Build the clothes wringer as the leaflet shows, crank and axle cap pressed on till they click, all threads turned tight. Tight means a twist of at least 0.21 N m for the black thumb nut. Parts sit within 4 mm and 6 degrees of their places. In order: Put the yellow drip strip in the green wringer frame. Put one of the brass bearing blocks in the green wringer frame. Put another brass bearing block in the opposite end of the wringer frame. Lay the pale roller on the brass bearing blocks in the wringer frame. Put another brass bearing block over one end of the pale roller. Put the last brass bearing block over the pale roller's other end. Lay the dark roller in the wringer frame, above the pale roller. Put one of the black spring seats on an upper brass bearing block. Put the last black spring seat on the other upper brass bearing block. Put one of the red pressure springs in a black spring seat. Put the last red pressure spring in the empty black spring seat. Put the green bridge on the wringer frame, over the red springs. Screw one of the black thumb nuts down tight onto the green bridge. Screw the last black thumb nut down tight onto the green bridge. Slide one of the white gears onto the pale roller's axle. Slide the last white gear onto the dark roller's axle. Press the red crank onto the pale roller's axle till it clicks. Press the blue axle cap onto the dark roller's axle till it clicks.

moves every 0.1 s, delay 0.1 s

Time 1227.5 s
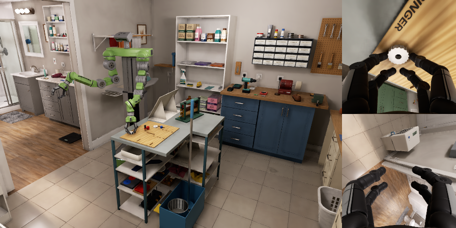C521 R215661789444571456445429456053t519466646i518535646m482535646r482466646e307646861 L414720704504597475599500515042t519528646i518470647m482488646r482508647e420659797

Lm500504500r500497500
Lm500504500
Lm500504500
Lm500505500
Lt500495499i500508498m500507497r500491496
Lt500490498i500516496m500514493r500484492
Lt500486496i500522493m500519489r500478488
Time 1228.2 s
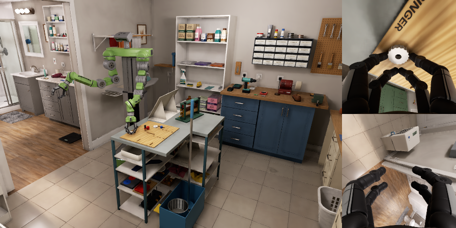C521 R215661789444571456445429456053t519466646i518535646m482535646r482466646e307646861 L414720704504597475599500515040t519527646i518471647m482493647r482506647e420659797

Li500520494
L501500501t500487497m500519490r500479489
L501499501t500487496
L501496501
L501491501t500490497i500517496m500516492r500482491
L500484501t500494498i500510498m500511495r500487494
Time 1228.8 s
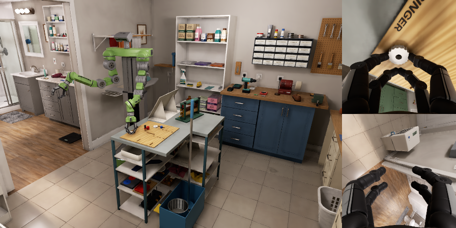C521 R215661789444571456445429456053t519466646i518535646m482535646r482466646e307646861 L414720704504597475599500515035t519524646i518474646m482494646r482504647e420659797

L500479501t500496499i500508499m500509497r500489496
L501477501m500509496r500489495
L501481501
L501487501
hold
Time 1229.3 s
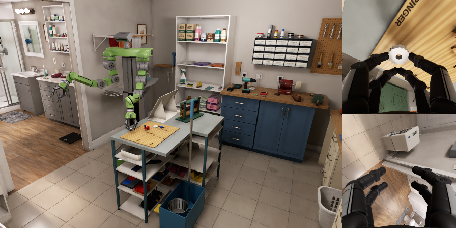C521 R215661789444571456445429456053t519466646i518535646m482535646r482466646e307646861 L414710705504597474599500515036t519525646i518473646m482492647r482504647e420658797

hold
hold
hold
hold
B503499501
B509496504
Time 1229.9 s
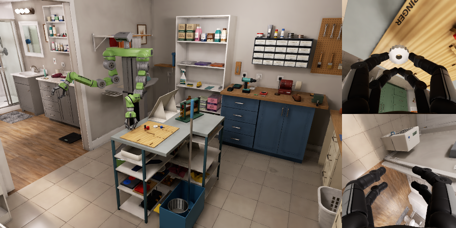C521 R215661789444570456445429456053t519466646i518535646m482535646r482466646e306646861 L414709704504597474599500515036t519525646i518473646m482492647r482504647e420658797

L500499500 B516493506
B522490509
B528487511
B535484514
B540482515
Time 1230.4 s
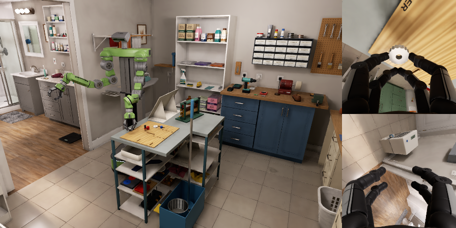C521 R211661772446570454446429454053t519466646i518535646m482535646r482466646e299646847 L412709695505597475598500518036t519525646i518473646m482492647r482504647e415658787

B544481517
B548479519
B552478521
B554477521
B556476522
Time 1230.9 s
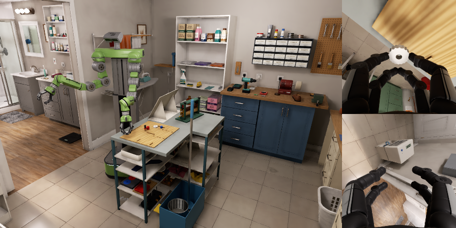C521 R202661739449571451449429451053t519466646i518535646m482535646r482466646e286646820 L409709675507597475597500525036t519525646i518473646m482492647r482504647e405658768

B557475522
B558475523
B557475522
B556476522
B553477521
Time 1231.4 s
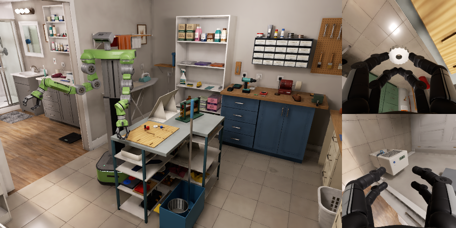C521 R195662699453571447454429447053t519466646i518535646m482535646r482466646e272646786 L406710652509597476595500533036t519525646i518473646m482492647r482504647e395658744

B551478520
B547479518
B543481517
B538483515
B533486513
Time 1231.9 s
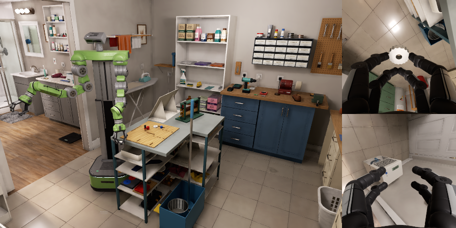C521 R192662666457571444457429444053t519466646i518535646m482535646r482466646e263646759 L406710633510597476592500539036t519525646i518473646m482492647r482504647e389658724

B526488510
B520491508
B514494506
L501498503 B507497503
hold
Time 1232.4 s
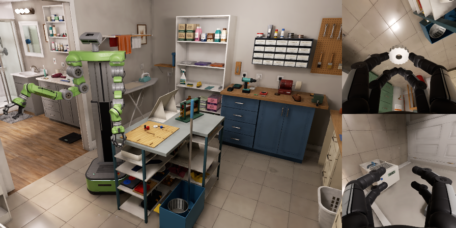C521 R192662653458571443459429443053t519466646i518535646m482535646r482466646e260646747 L406710625511597477591500541036t519525646i518473646m482492647r482504647e387658717

hold
hold
hold
hold
hold
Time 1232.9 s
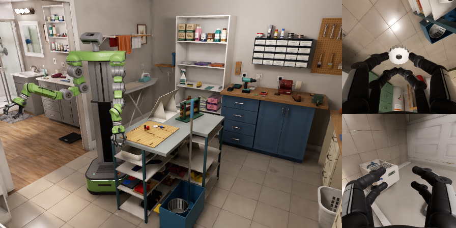C521 R192661653458570443459429443053t519466646i518535646m482535646r482466646e260646747 L406709626511597477591500541036t519525646i518473646m482492647r482504647e387658716

hold
hold
hold
hold
L505499507502501501500
